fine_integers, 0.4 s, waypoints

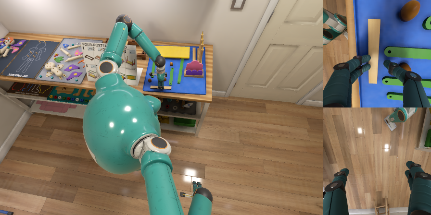R 112 -456 64, 1 1 -100, 64 77 1, 126, tips 0 -75 146, 12 74 147, -12 74 147. L 359 283 28, -2 -2 -100, 60 80 -3, 29, tips 0 23 145, 12 -23 146, -12 -22 146. Base. Camera -2 -416 1024, 22 46 -86, 85 -52 -5
11185,-45563,6410,10741,29487,164,12610,0,-7492,14557,1151,7366,14673,-1151,7367,14673,35933,28334,2850,-9970,-29704,404,2875,0,2339,14541,1152,-2256,14637,-1151,-2236,14640,0,0,0

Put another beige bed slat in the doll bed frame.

11192,-45556,6421,10735,29487,167,12610,0,-7487,14560,1151,7360,14675,-1151,7360,14675,35600,27952,2751,-9970,-29702,388,2856,0,2361,14595,1152,-2255,14631,-1151,-2262,14621,1,-3,-1
